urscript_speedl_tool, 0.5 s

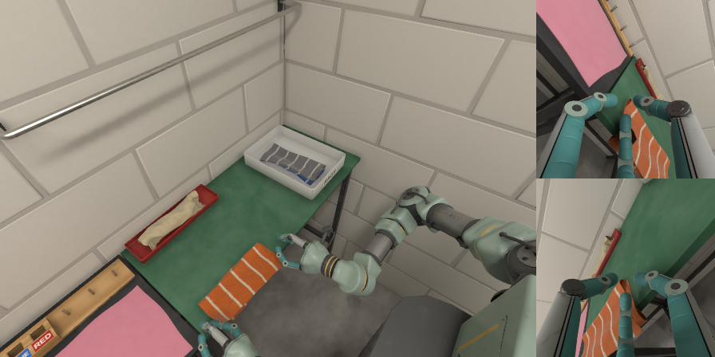R 23 767 470, -77 23 60, 18 97 -14, 27, tips 0 -21 147, 19 11 146, -19 11 147. L -172 769 227, -77 23 59, -18 -97 14, 27, tips 0 21 146, 18 -11 147, -19 -11 147. Base. Camera 1625, -2 72 70, 100 3 0

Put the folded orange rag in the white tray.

speedl(in_tool([0.013, 0.001, 0.002, 0.01, 0.00, -0.01]), a=5) # right
rq_move(207) # right
set_thumb([0.000, 0.000, 0.000]) # right
set_index([0.000, 0.000, 0.000]) # right
set_middle([0.000, 0.000, 0.000]) # right
speedl(in_tool([0.031, 0.000, 0.001, -0.01, -0.02, 0.00]), a=5) # left
rq_move(207) # left
set_thumb([0.000, 0.000, 0.000]) # left
set_index([0.000, 0.000, 0.000]) # left
set_middle([0.000, 0.000, 0.000]) # left
set_base([0.000, 0.000, 0.000])
